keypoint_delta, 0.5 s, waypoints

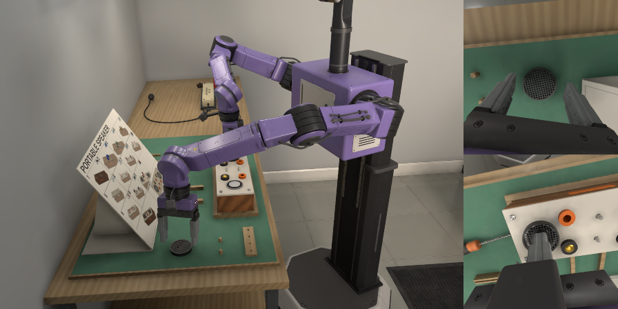R -28 621 1248, 0 100 0, 6 0 -100, 0. L -168 680 865, -4 98 -17, -97 0 22, 76. Base. Camera 732, -2 45 89, 100 4 0

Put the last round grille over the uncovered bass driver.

R500492500499500504500500495 L500500500 B500500500
